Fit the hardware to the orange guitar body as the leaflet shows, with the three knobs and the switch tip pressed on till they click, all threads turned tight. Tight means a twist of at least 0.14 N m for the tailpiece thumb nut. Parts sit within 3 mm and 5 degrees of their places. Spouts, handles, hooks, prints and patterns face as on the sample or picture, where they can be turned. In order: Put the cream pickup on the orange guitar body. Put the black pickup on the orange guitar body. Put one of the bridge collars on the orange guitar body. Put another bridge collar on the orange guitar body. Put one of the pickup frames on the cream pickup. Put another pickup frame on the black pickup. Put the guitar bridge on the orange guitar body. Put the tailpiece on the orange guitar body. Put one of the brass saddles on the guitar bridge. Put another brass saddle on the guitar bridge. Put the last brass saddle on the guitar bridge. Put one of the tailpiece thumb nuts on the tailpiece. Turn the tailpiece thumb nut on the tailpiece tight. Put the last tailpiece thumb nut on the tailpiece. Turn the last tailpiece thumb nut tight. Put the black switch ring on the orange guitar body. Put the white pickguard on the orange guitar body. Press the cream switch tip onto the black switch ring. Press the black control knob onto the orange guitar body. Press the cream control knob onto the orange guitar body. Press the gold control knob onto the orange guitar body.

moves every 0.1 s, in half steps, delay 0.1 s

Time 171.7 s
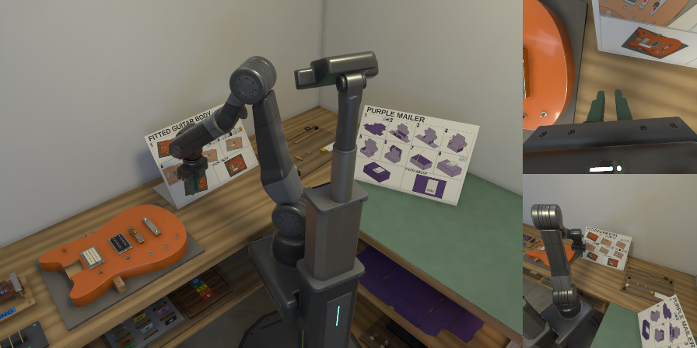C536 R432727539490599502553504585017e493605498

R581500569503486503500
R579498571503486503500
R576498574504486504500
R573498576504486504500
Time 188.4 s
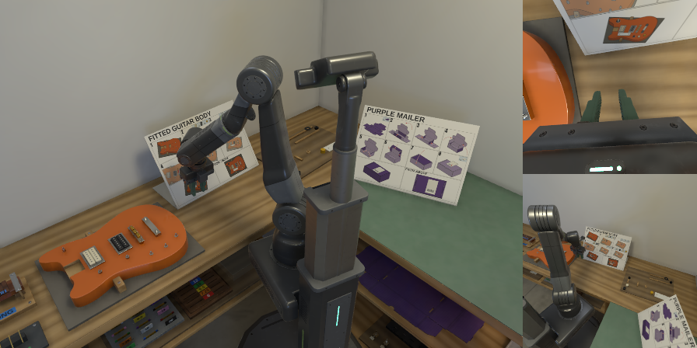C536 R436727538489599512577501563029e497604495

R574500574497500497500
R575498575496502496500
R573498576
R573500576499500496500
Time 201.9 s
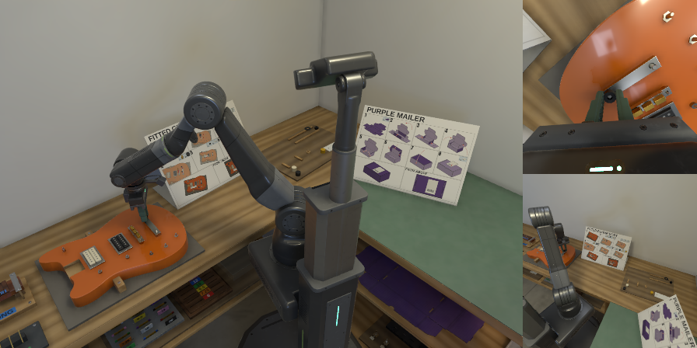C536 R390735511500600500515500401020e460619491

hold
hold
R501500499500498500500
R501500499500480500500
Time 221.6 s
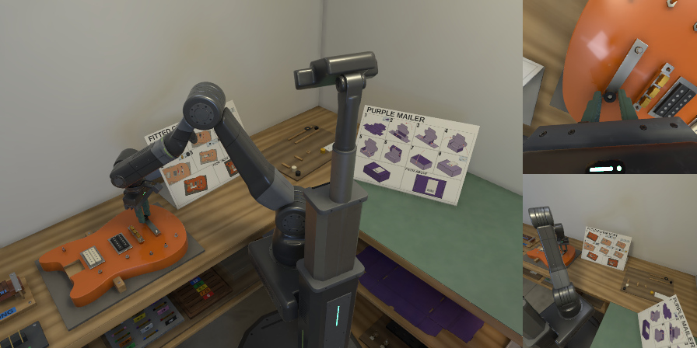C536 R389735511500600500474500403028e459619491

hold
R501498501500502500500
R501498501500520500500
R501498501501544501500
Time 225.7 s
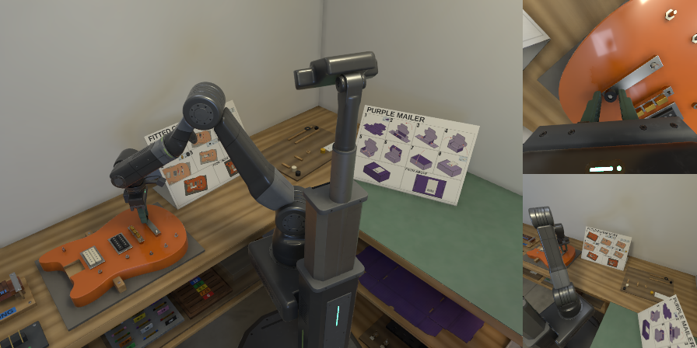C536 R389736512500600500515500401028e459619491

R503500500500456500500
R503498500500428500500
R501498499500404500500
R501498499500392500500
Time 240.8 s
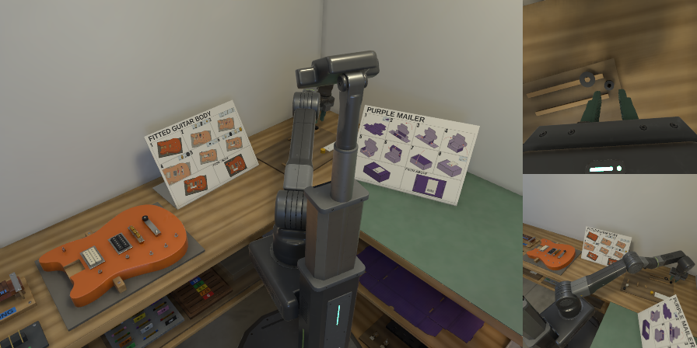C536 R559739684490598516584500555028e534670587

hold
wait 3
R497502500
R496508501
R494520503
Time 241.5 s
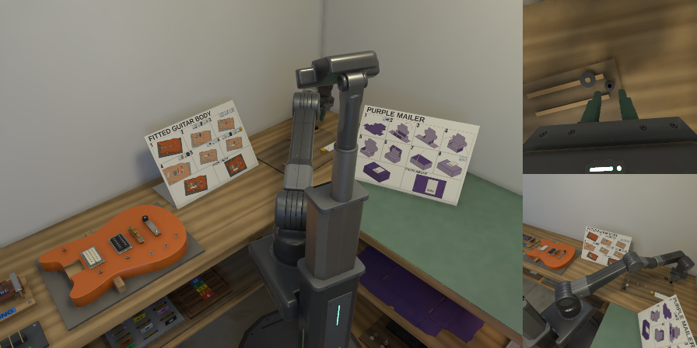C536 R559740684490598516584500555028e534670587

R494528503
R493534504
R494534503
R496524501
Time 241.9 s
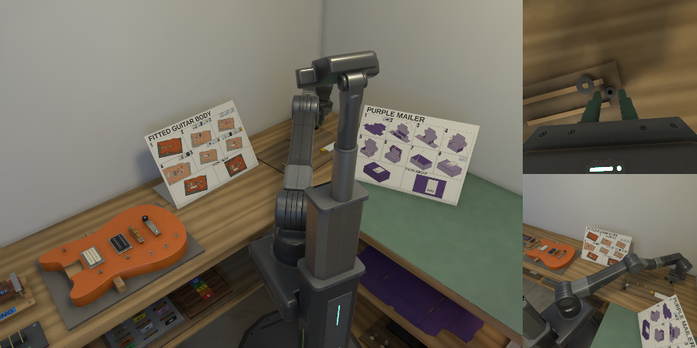C536 R557747685490598515584500555028e534674589

R497512500
hold
hold
hold
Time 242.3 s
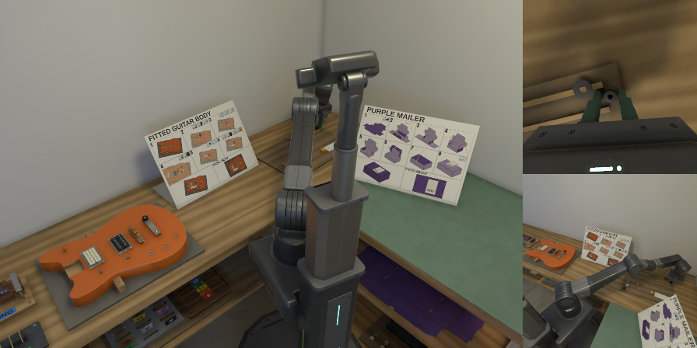C536 R557750686490598516584500555028e534676590

R500498497500500500471
hold
hold
hold
hold
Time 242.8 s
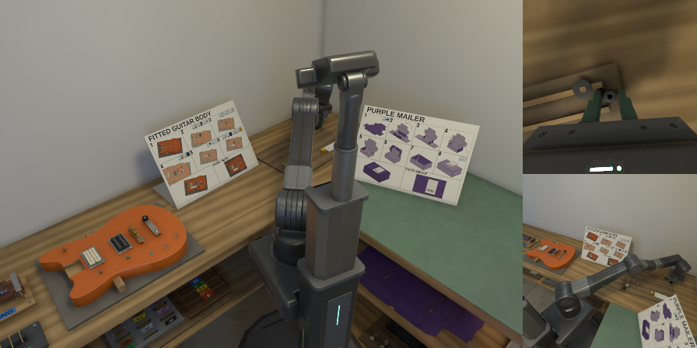C536 R557750686490598515584500555020e534676590

hold
R499490499
R499478499
R499454496
R497424494
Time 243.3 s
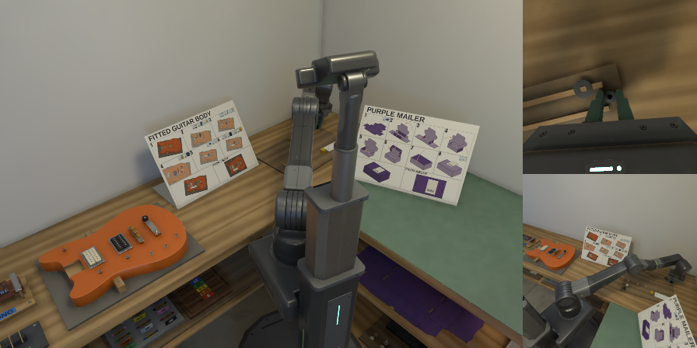C536 R557748686490598516584500555020e534676590

R488408481500498500500
R468412461500494500500
R450432440500490500500
R438462421500488500500
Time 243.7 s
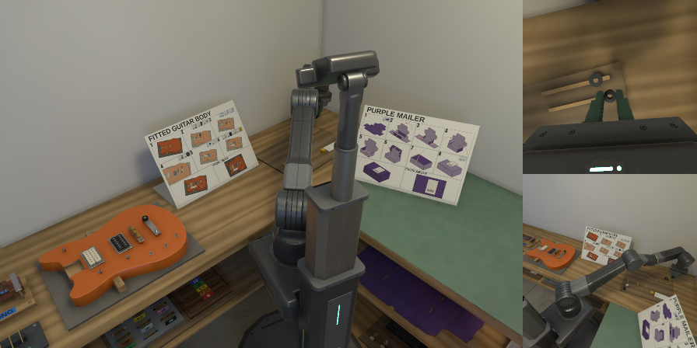C536 R554731682489598515583500556020e532663585

R431488411500486500500
R427496409500486500500
R430498410499486499500
R430498410499486499500
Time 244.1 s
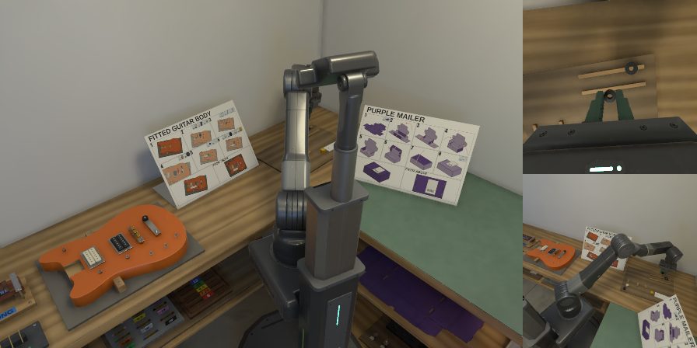C536 R540726664488598515577500564020e524639570

R428498411499486501500
R428498411499486501500
R428498411500486500500
R427498409500486500500
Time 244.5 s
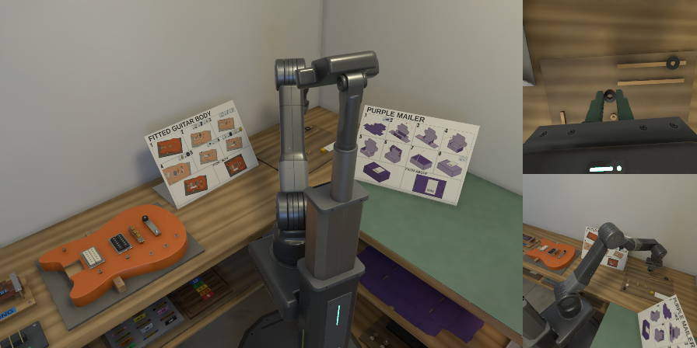C536 R524726645486598513569500572020e517626556

R428498408499486501500
R430498410497486500500
R428498411499486499500
R428498411500486500500
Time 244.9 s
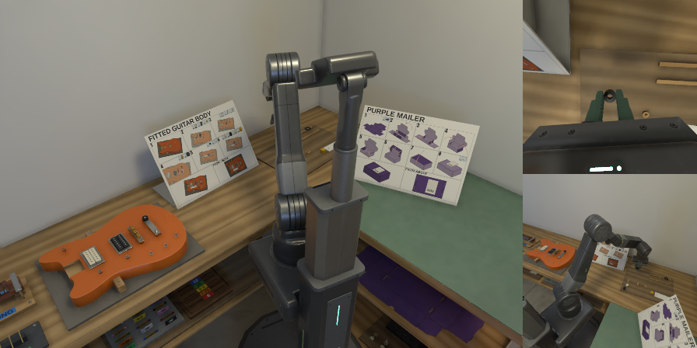C536 R508726626485598512561500579020e511616542

R430498412499486501500
R430498412499486501500
R428498411500486500500
R430498410500486500500
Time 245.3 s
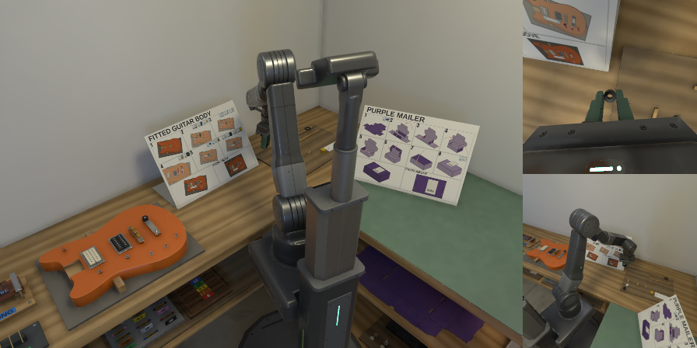C536 R493727607484598510552500585020e506610529

R430498410499486501500
R430498412499486501500
R430498412500486500500
R431500411499486501500
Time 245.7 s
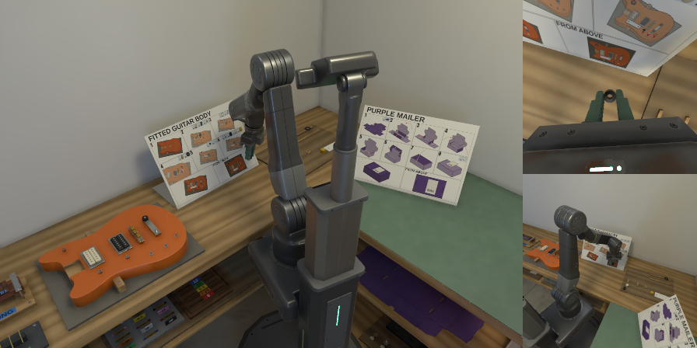C536 R477726587484598508543500590020e503606516

R431500411499486501500
R430498412499486501500
R430498412499486501500
R430500412499486501500
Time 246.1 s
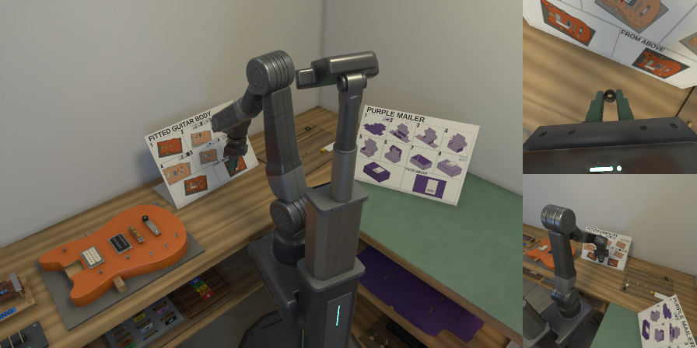C536 R461726568483598506533500594020e502604506

R430500412500486503500
R430498412500486503500
R428498414499486501500
R428500414500486500500
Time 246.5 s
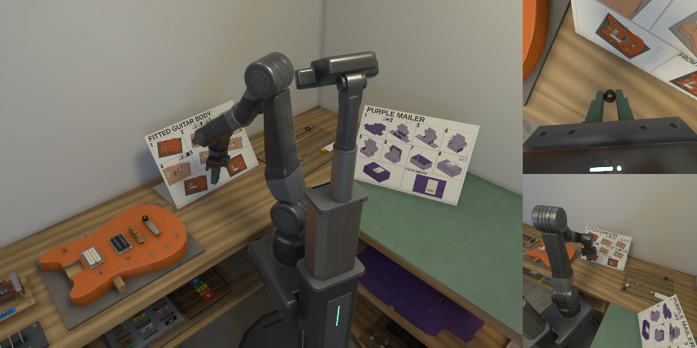C536 R446726549482598505523499597020e502603498

R428500414500486500500
R428498411499486501500
R428498411499486501500
R428498414499486501500
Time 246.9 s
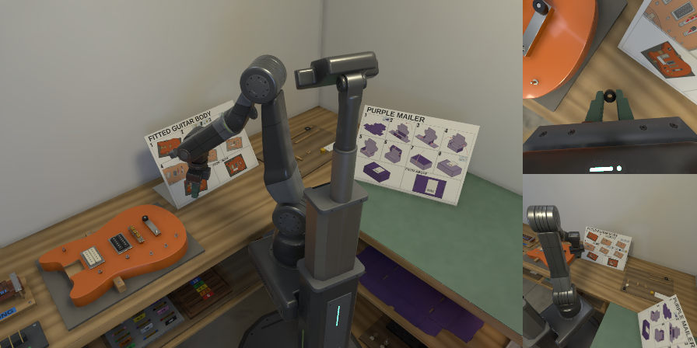C536 R430726529482598503513499599020e498604494

R428500414499486501500
R428500414499486501500
R430504415499488501500
R432512418499488501500
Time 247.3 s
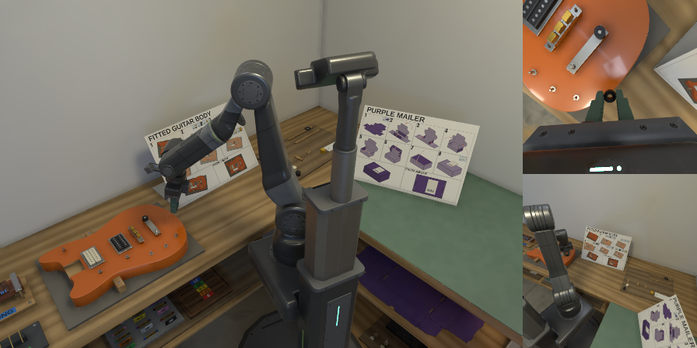C536 R415727510481598501502499600020e490605490

R445520434499490501500
R465522461499492501500
R483516483
hold
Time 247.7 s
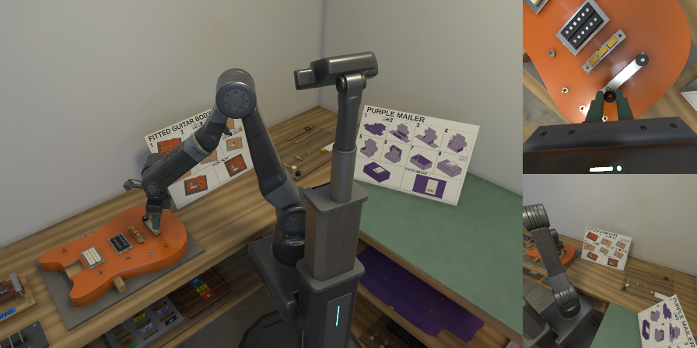C536 R403730496481598500495499600020e480609485

R500500500
hold
hold
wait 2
R504500504
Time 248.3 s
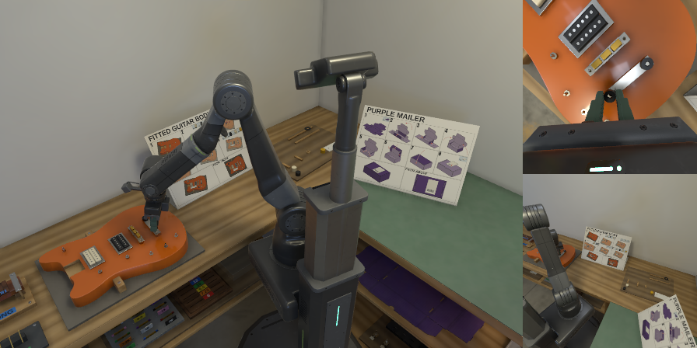C536 R402731495481598499494500600020e479609485

hold
R503500503
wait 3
R503500500
R503504500
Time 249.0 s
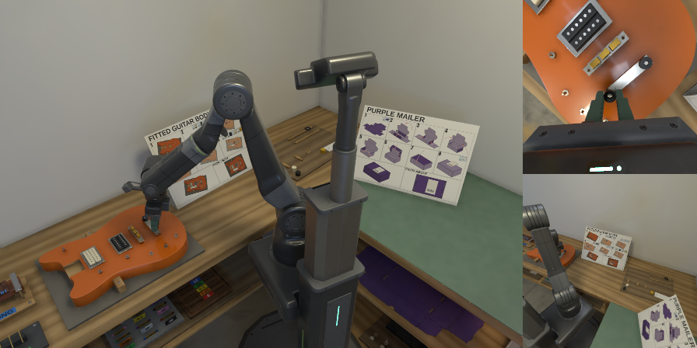C536 R402732496481598499494500600020e479609485

R503508500
R501508501
R501508501
R501508501
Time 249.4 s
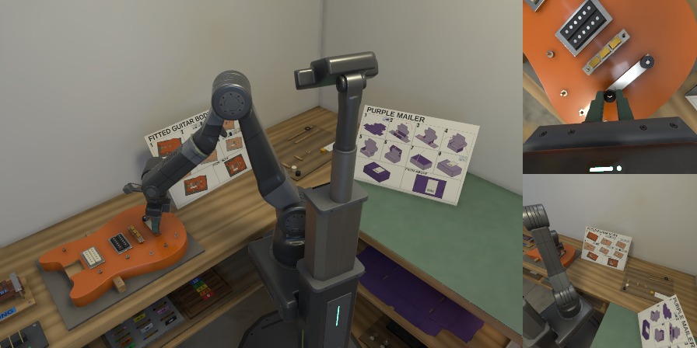C536 R403733496481598499494500600020e478609485

R501506501
hold
hold
R501500501500500500510
R501500501500500500509
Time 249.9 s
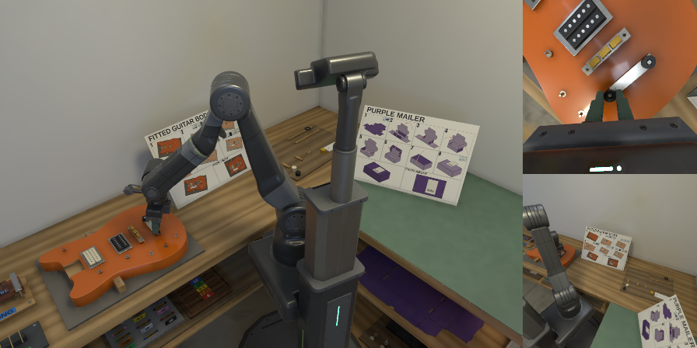C536 R403734496481598499494500600019e477610485

hold
hold
R501500501500500497500
R501498501500500494500
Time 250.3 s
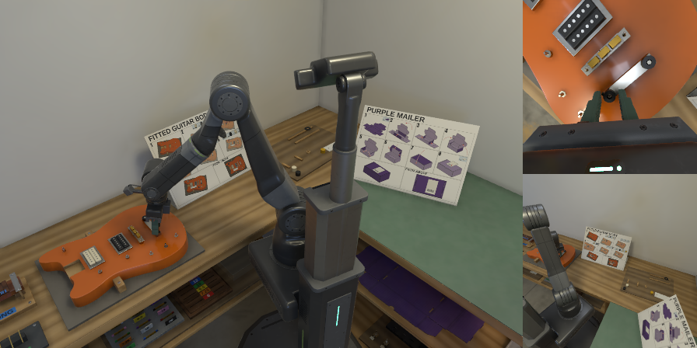C536 R403735496481598499494500600028e477610485

R501498501502500490500
R503500500502500482500
R501500499500500477500
R500500500500500480500
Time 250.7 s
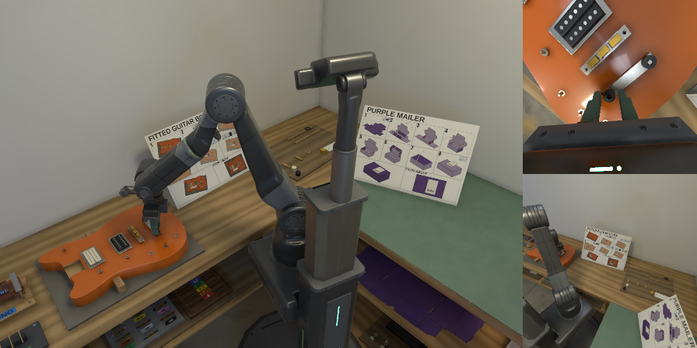C536 R403735496492600500494500600028e474611485

R501500501500500486500
hold
hold
R503498500500500500471
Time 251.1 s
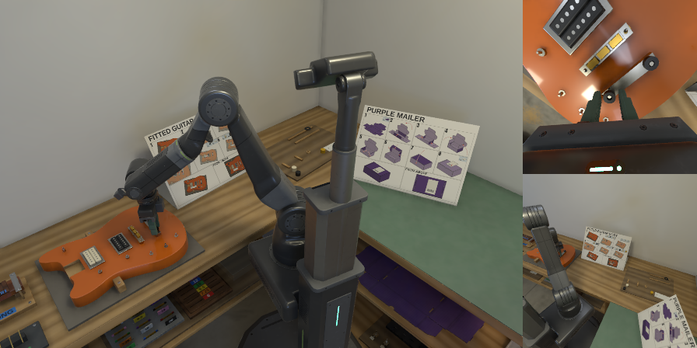C536 R403735496500600500494500600028e470613484

hold
hold
hold
hold
R501500501
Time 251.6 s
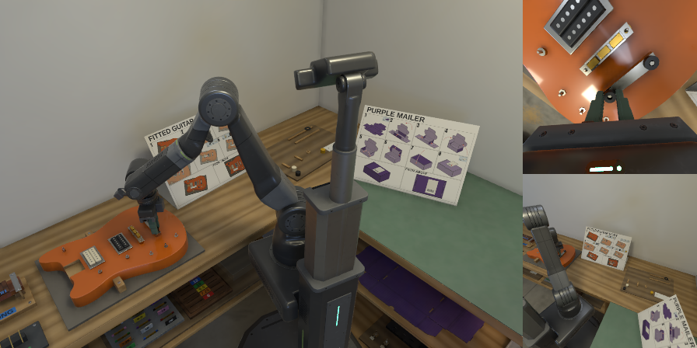C536 R403734496500600500494500600019e470613484

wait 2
R501500501500524500500
R501500501500550500500
R501500501500576500500
R501500501500598500500
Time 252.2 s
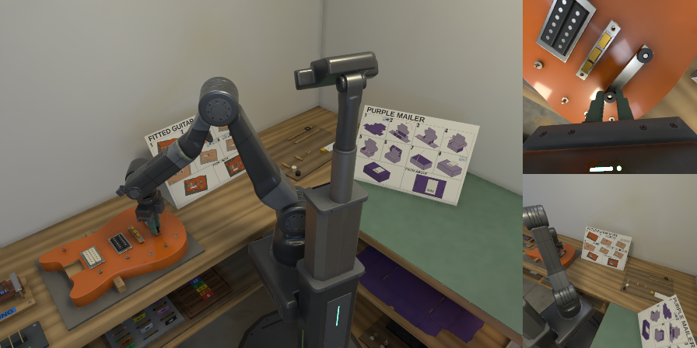C536 R403735496500600500520500598019e470613484

R501500501500608500500
R501500501501610501500
R501500501501610501500
R501500501500610500500
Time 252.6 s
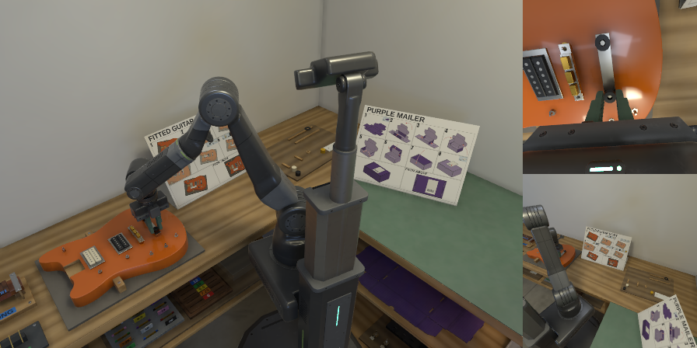C536 R403735496500600500585500553019e470613484

R500500500500610500500
R500500500500610500500
R500500500500610500500
R500500500500610500500
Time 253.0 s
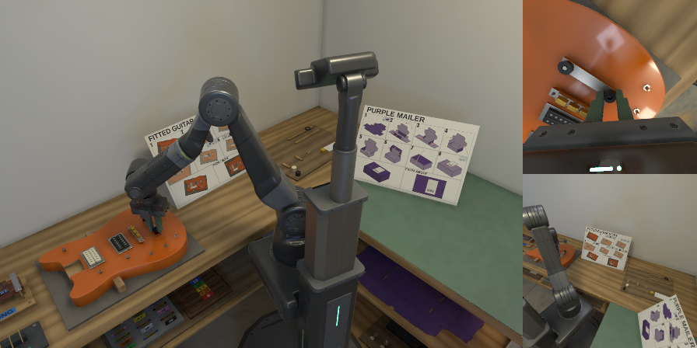C536 R403735496500600500596500473019e470613484

R500500500501610501500
R500500500501608501500
R500500500500588500500
R499500501499562501510
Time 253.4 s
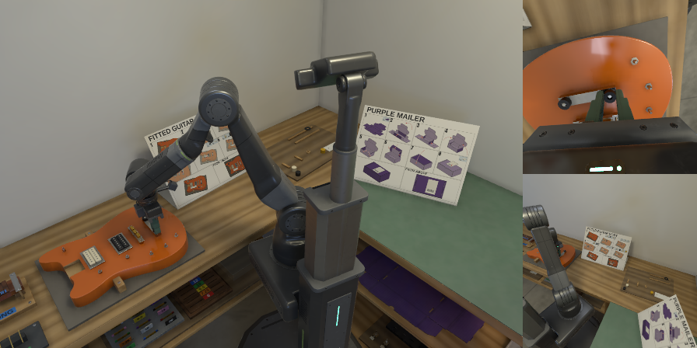C536 R403735496501600500547500412019e470613484

R501500501499534501509
hold
hold
hold
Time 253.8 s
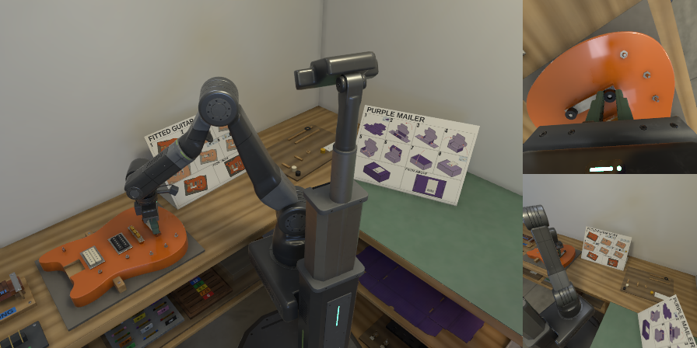C536 R403735496500600500527499404024e470613484

R501500501
R501498501500496500500
R501498501501476501500
R503500500501450501500
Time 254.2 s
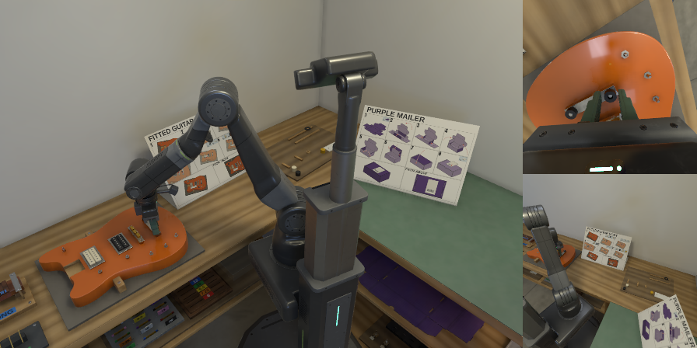C536 R402735496500600500531500405028e469613485

R503500500500422500500
R500498500500400500500
R500498500500392500500
R503498500500390500500
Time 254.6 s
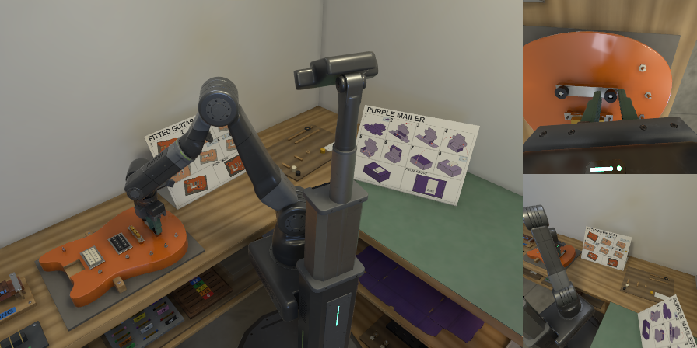C536 R402735496500600500581500441028e470613484

R503500500500390500500
R503500500500390500500
R501500501500390500500
R501498501500390500500
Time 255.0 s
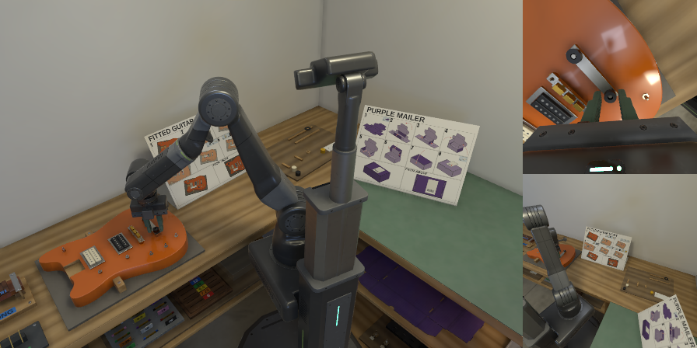C536 R403735496500600500598500521028e470613484

R501498501500390500500
R503498500500390500500
R503500500500390500500
R503500500500390500500
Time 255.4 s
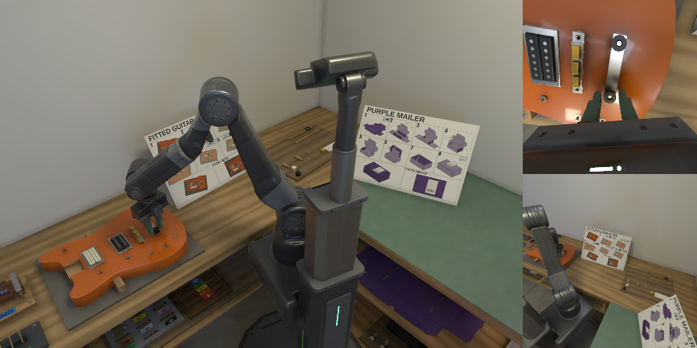C536 R403735496500600500551500586028e470613484

R501498501500390500500
R501498501500390500500
R500500500500390500500
R501500499500390500500
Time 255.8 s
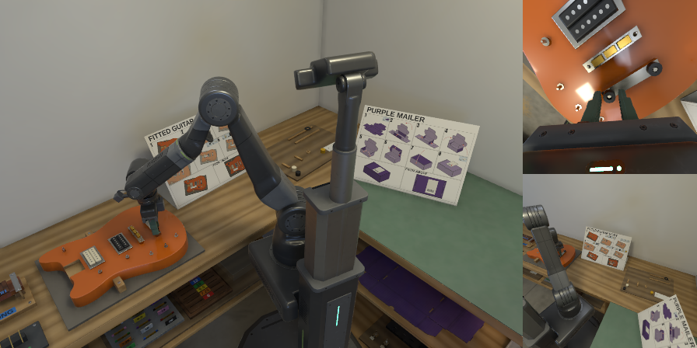C536 R403735496500600500470500595028e470613484

R503498500500390500500
R501498501500390500500
R501500501500390500500
R501500501500390500500
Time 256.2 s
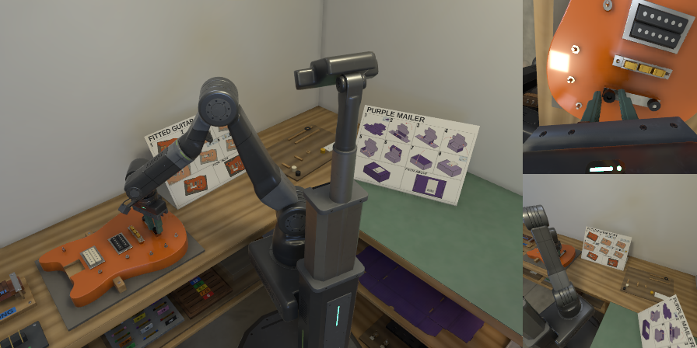C536 R402735496500600500409500542028e469613484

R503498500500390500500
R503498500500390500500
R503498500499390501500
R501500501499390501500
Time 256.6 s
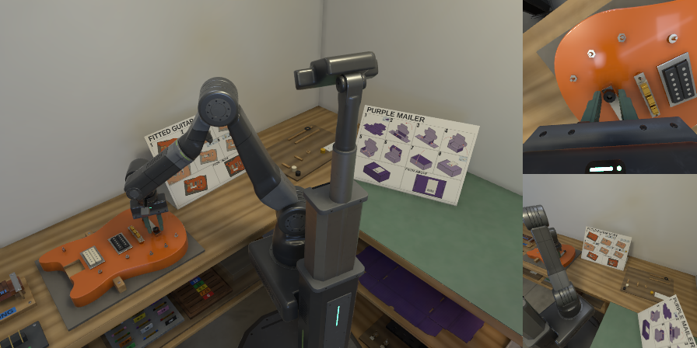C536 R403735496501600500408501461028e469613484

R501500501500390500500
R501500501500394500500
R501498499500412500500
R503498500500434500500
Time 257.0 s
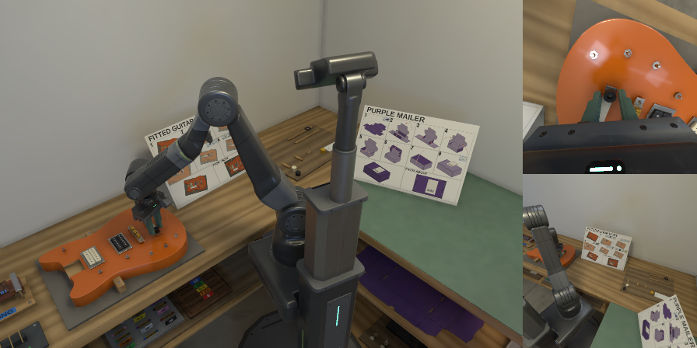C536 R403735496501600500464500407028e469613484

R501498501499464501500
hold
hold
R503500500500500500472
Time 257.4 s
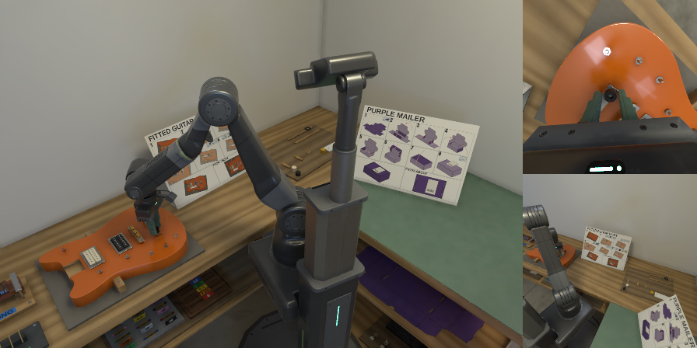C536 R403735496500600500486500401028e470613485

hold
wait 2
R501498501
hold
R501498501500504500500
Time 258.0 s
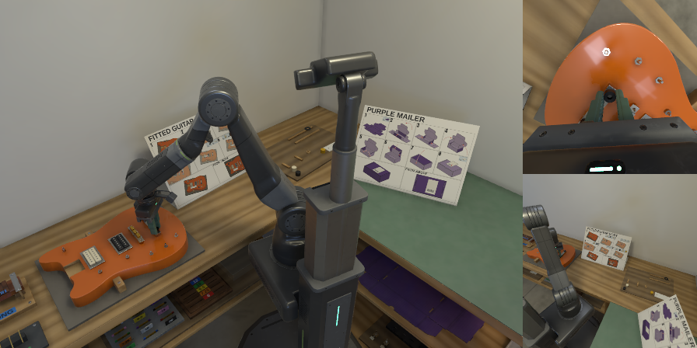C536 R403735496500600500486500401020e470613484

R501498501500524500500
R501498501500550500500
R501498501500578500500
R501498501501600499500
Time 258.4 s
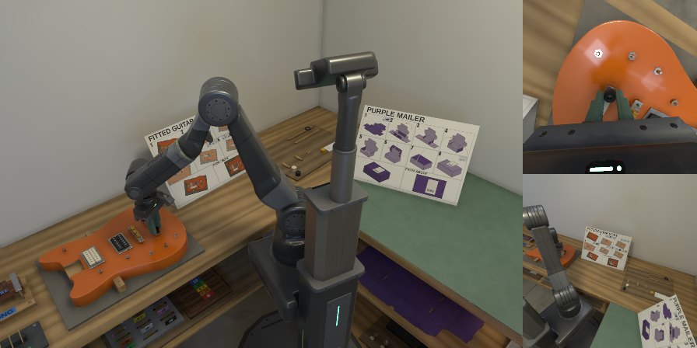C536 R403735496500600500460500408020e470613484

R501498501501608499500
R501498501501610501500
R501498501501610501500
R500498500500610500500
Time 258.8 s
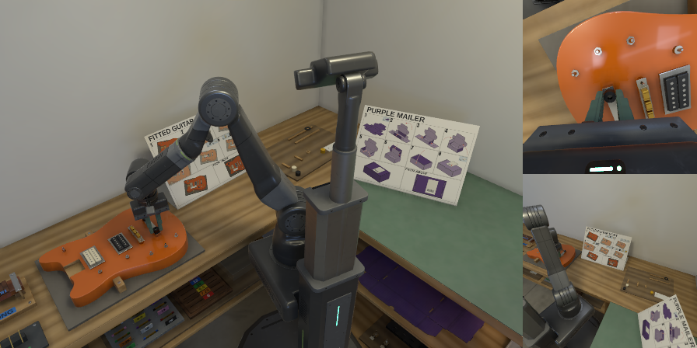C536 R403735496500600500406500466020e470613484

R500498500500610500500
R500498500500610500500
R500498500500610500500
R500498500500610500500
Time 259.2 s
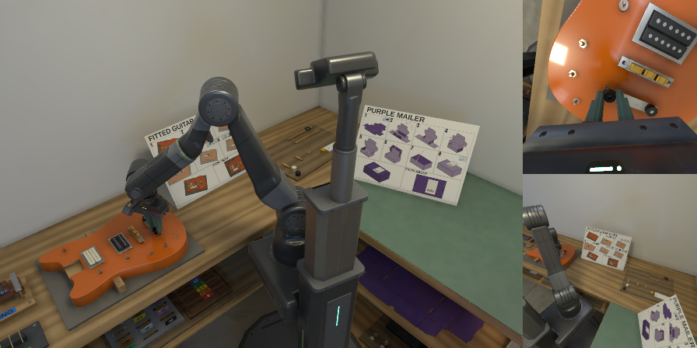C536 R403735496500600500412500547020e470613484

R500498500500610500500
R500498500500610500500
R499498501500610500500
R499498501500610500500
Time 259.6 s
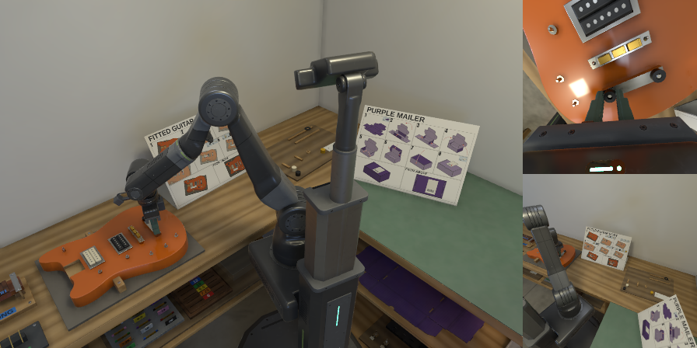C536 R403735496500600500475500597020e470613484

R499498501500610500500
R499498501501610501500
R499498501501610501500
R499498501501610501500
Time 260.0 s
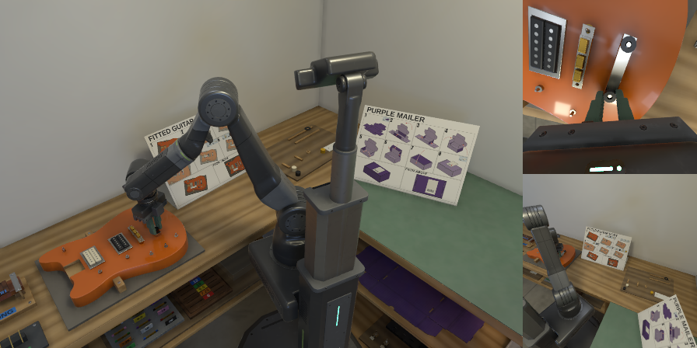C536 R403735496501600500555500584020e469613484

R499498501501612501500
R500498503501612501500
R500498503501610501500
R500498503500610500500
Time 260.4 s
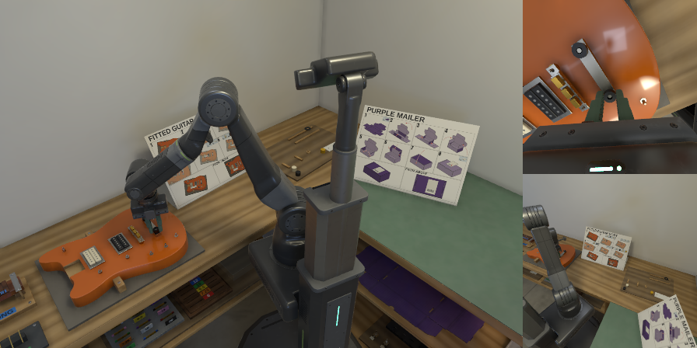C536 R403735496500600500599500515020e469613484

R500498503500610500500
R500498503501610501500
R500498503501610501500
R501498501500606500500
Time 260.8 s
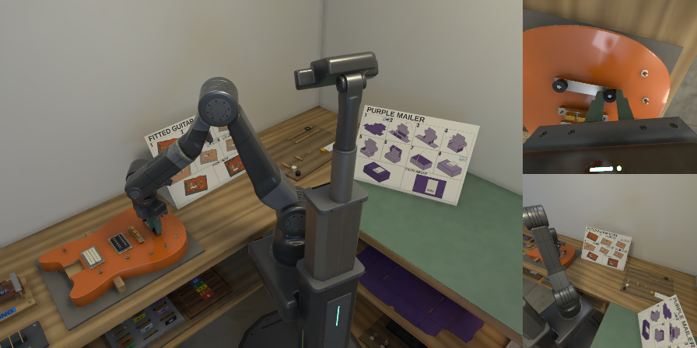C536 R403735496500600500578500437020e469613484

R501498501500588500500
R501498501501564499500
R501498501501536499500
hold
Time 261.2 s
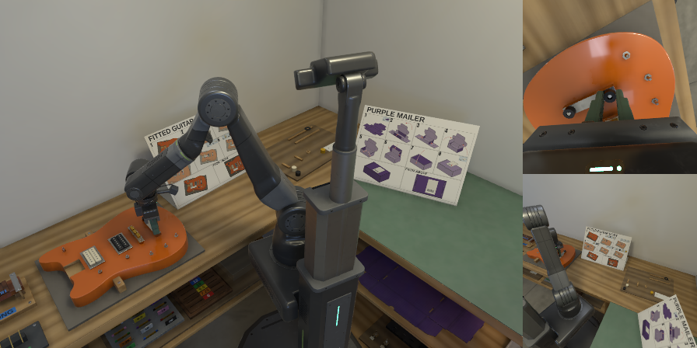C536 R403735496500600500533500406020e469613484

hold
hold
R501498501501500501510
R501498501501500501508
R501498501500500500500
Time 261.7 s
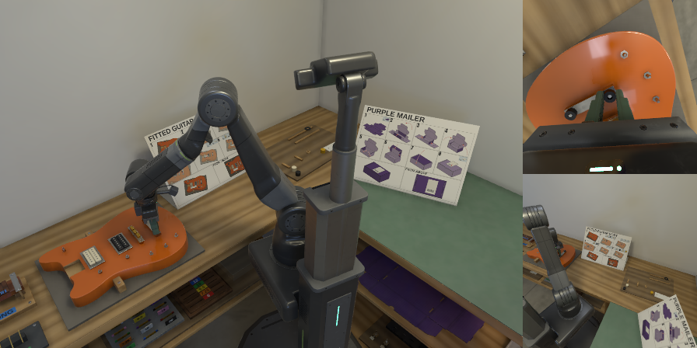C536 R403735496500600500527500404020e469613484

hold
R501500501500486500500
R503500500500462500500
R503498500500436500500
